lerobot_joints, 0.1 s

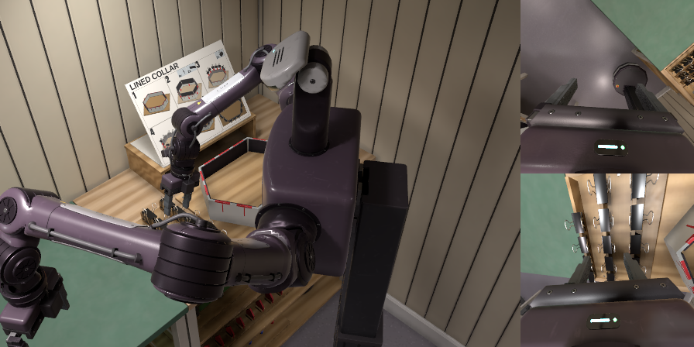R joints 79 65 -103 108 -54 -7 -17, 458 -238 145, 16 22 -96, -55 -79 -27, 60. L joints -19 139 20 94 -77 44 117, 471 401 465, 0 -1 -100, 0 -100 1, 110. Torso joints 881. Base. Camera 9 857 1313, 13 -74 -67, -98 -17 0
{"right_j1.pos": 78.8, "right_j2.pos": 65.4, "right_j3.pos": -102.7, "right_j4.pos": 107.7, "right_j5.pos": -53.6, "right_j6.pos": -7.2, "right_j7.pos": -16.9, "right_grip.pos": 55, "left_j1.pos": -19.0, "left_j2.pos": 138.6, "left_j3.pos": 19.5, "left_j4.pos": 94.4, "left_j5.pos": -77.2, "left_j6.pos": 44.4, "left_j7.pos": 116.7, "left_grip.pos": 100, "t1.pos": 880.7, "forward.pos": 0.0, "left.pos": 0.0, "turn_left.pos": 0.0}

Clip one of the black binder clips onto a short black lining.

{"right_j1.pos": 78.6, "right_j2.pos": 65.7, "right_j3.pos": -102.7, "right_j4.pos": 107.2, "right_j5.pos": -53.2, "right_j6.pos": -6.7, "right_j7.pos": -17.5, "right_grip.pos": 55, "left_j1.pos": -19.4, "left_j2.pos": 139.1, "left_j3.pos": 19.9, "left_j4.pos": 94.4, "left_j5.pos": -77.2, "left_j6.pos": 44.4, "left_j7.pos": 117.2, "left_grip.pos": 100, "t1.pos": 880.7, "forward.pos": 0.9, "left.pos": 2.0, "turn_left.pos": 0.4}
